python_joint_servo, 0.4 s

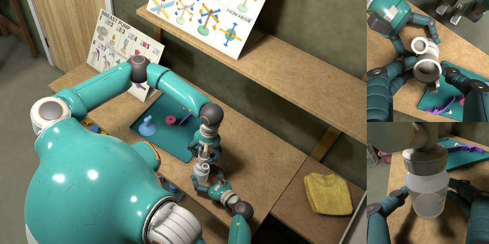R joints 5 39 -16 111 -81 50 -161, 362 -108 44, 28 91 -31, 96 -29 0, 58, tips 0 -38 145, 12 37 147, -12 37 146. L joints 99 19 -74 93 -91 89 -149, 363 -101 163, -1 -1 -100, -45 90 0, 35, tips 0 27 145, 12 -25 146, -12 -25 146. Torso joints 475. Base. Camera -212 -392 1176, 51 35 -79, 62 -78 6
right.servo_j([0.086, 0.679, -0.275, 1.939, -1.414, 0.874, -2.818])
right.gripper.move(0.058)
right.move_thumb(0.000, -0.038, 0.145)
right.move_index(0.012, 0.037, 0.147)
right.move_middle(-0.012, 0.037, 0.146)
left.servo_j([1.727, 0.329, -1.288, 1.629, -1.586, 1.549, -2.603])
left.gripper.move(0.035)
left.move_thumb(0.000, 0.027, 0.145)
left.move_index(0.012, -0.025, 0.146)
left.move_middle(-0.012, -0.025, 0.146)
torso.move(0.475)
base.move(0.000, 0.000, 0.000)

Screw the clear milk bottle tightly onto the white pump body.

right.servo_j([0.087, 0.679, -0.275, 1.938, -1.413, 0.876, -2.818])
right.gripper.move(0.069)
right.move_thumb(0.000, -0.045, 0.145)
right.move_index(0.012, 0.043, 0.147)
right.move_middle(-0.012, 0.044, 0.146)
left.servo_j([1.731, 0.332, -1.286, 1.630, -1.580, 1.549, -2.695])
left.gripper.move(0.020)
left.move_thumb(0.000, 0.004, 0.138)
left.move_index(0.012, -0.006, 0.139)
left.move_middle(-0.012, -0.007, 0.140)
